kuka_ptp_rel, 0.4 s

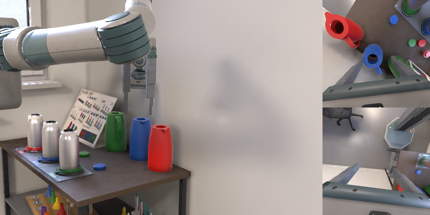R joints 108 76 -84 132 -71 104 -122, 398 -391 445, 0 0 -100, 0 100 0, 128. L joints 92 21 -110 57 102 -76 84, 774 206 236, -1 1 -100, -77 64 1, 110. Torso joints 815. Base. Camera -243 -1421 626, 57 80 -19, 82 -58 2

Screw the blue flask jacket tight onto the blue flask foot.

L: PTP_REL {A1 -0.78, A2 -1.67, A3 0.60, A4 -3.16, A5 0.28, A6 -0.47, A7 -0.97}
